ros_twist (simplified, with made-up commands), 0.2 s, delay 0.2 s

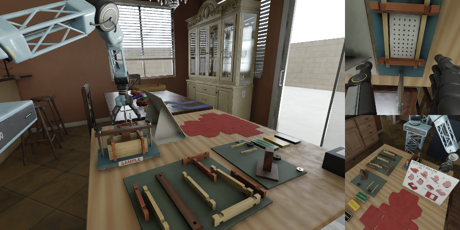R 556 598 82, 0 6 -100, -100 0 0, 152, tips 0 -93 176, 30 91 178, 0 91 178, -30 91 178. Base. Camera 411 -574 439, 37 88 -29, 92 -40 -4

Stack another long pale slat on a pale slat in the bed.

twist: {linear: {x: 0.006, y: -0.039, z: 0.165}, angular: {x: 0.00, y: 0.00, z: -0.14}}
gripper: {position: 0.135}
thumb: {thumb_x: 0.000, thumb_y: 0.032, thumb_z: 0.002}
index: {index_x: 0.000, index_y: -0.034, index_z: 0.001}
middle: {middle_x: 0.000, middle_y: -0.033, middle_z: 0.002}
ring: {ring_x: 0.000, ring_y: -0.037, ring_z: 0.001}
cmd_vel: {linear: {x: 0.000, y: 0.000}, angular: {z: 0.00}}
